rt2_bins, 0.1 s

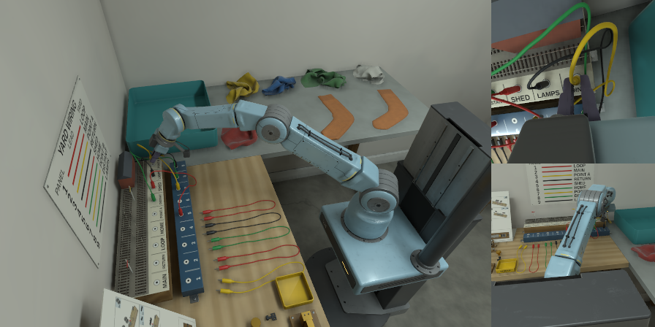R 777 -313 95, 57 1 -82, 2 -100 1, 10. Base. Camera 620 565 865, -15 -71 -69, -98 20 0

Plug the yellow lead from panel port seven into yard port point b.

0 128 128 125 128 128 128 255 128 128 128
